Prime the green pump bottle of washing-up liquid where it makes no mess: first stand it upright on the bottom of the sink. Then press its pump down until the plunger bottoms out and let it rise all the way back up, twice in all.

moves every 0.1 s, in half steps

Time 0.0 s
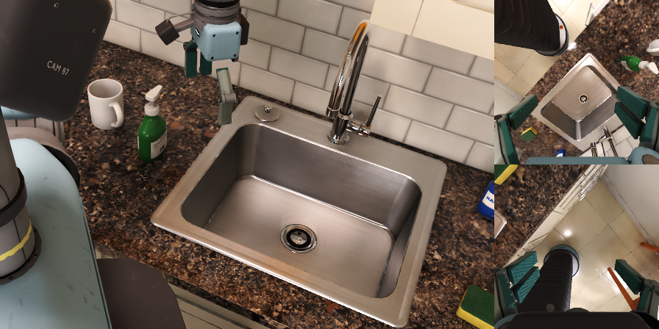C542 R599663319500600500535500406120e546624299 L497630434500600500465500594120e441551424

hold
L499498504500502500500
L501492518503506496500
L501484545507514491500
L497478574512524486500
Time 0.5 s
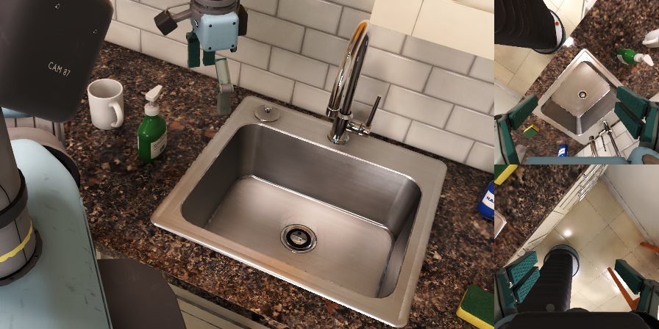C542 R600663319500600500535500406120e546624299 L497628440505600503472499596120e439553426

L488474605519530483500
L477476632525532484500
L463486648528532488500
L446506652529530494500
L435532648528526502500
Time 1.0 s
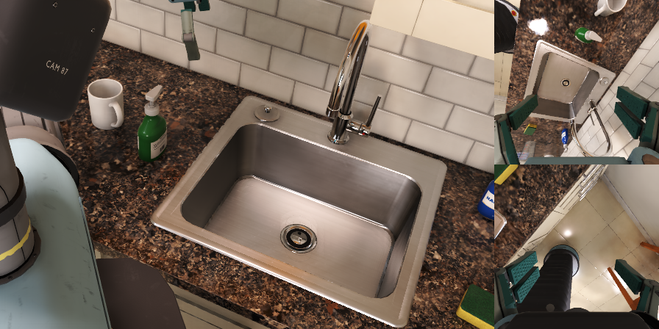C542 R599663319500600500535500406120e546624299 L487626476521596517501482598120e423577439

L429562631522522512500
L429592604513520520500
L443614568502520525500e527624518
L458626534494522527500
L477620505487524528500
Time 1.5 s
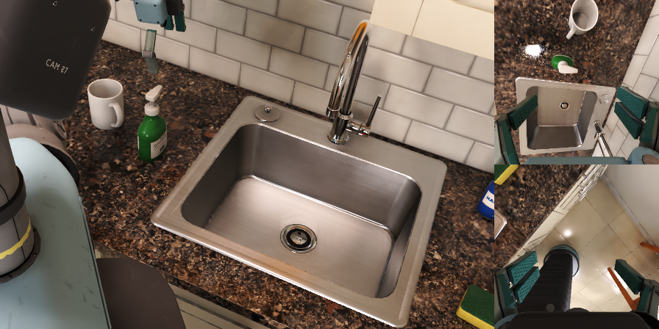C542 R599663319500600500535500406120e546624299 L472653496511599513526485595120e426610445

L492604485486524526500
L502582474484520522500
L506558475487516516500
L505532481495510509500
L501512492499504504500
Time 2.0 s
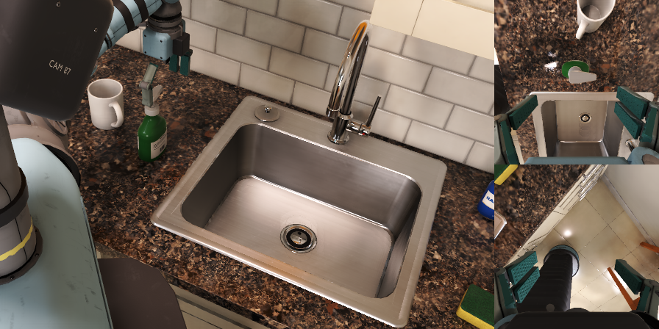C542 R600663319500600500535500406120e546624299 L473669491499600501541500591120e437625444

L498502498
hold
hold
L498512502503500507500
L495528503506500515500
